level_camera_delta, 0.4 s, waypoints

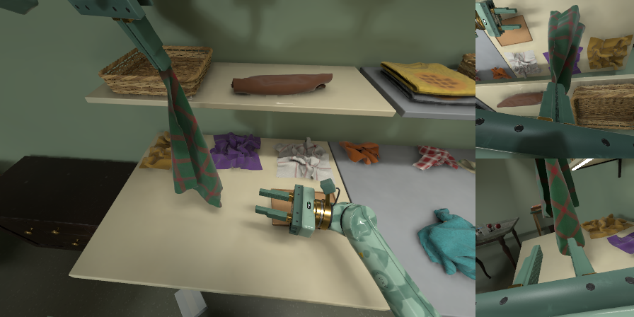R 61 408 248, -96 4 27, 27 0 96, 40. L -118 97 301, 24 91 34, -86 3 50, 2. Base. Head 6 46. Camera 1409, 0 72 70, 100 0 0

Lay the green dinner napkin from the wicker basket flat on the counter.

R464500572500478500500 L500500500500500500498
